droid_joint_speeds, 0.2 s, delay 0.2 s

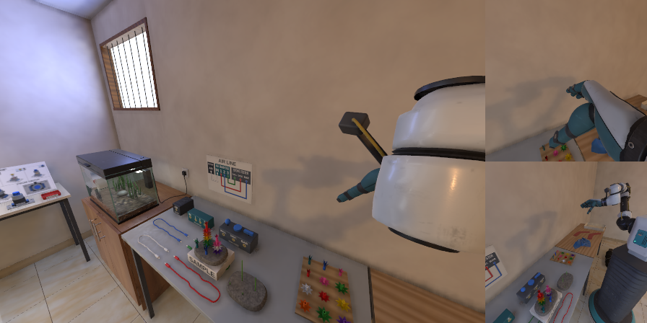R joints 39 146 138 -99 83 -42, 267 -401 602, 70 -33 -64, -12 -93 34, 96, tips 15 -12 123, 21 106 124, 4 106 125, -13 107 122, -28 104 102. Torso joints 408. Base. Head -22 17. Camera 79 -42 756, 88 -36 -30, -38 -93 0

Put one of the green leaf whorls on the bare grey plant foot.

[0.00, 0.03, 0.00, 0.02, -0.02, 0.01, 0.00, 0.000, 0.000, 0.000, 0.000, 0.000, 0.000, 0.000, 0.000, 0.000, 0.000, 0.000, 0.000, 0.000, 0.000, 0.000, 0.000, -0.008, -0.038, 0.09, 0.00, 0.00]
